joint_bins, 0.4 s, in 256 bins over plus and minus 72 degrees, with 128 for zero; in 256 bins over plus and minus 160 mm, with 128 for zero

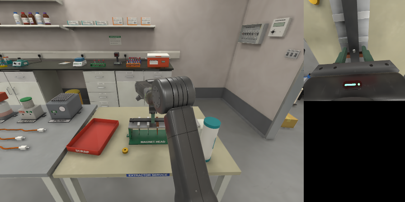R joints -58 46 53 0 81 -72, 444 497 141, 0 0 -100, 76 65 0, 47. Torso joints 428. Camera -98 61 625, 69 56 -46, 63 -77 0

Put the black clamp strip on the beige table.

128 128 128 128 129 128 0 128
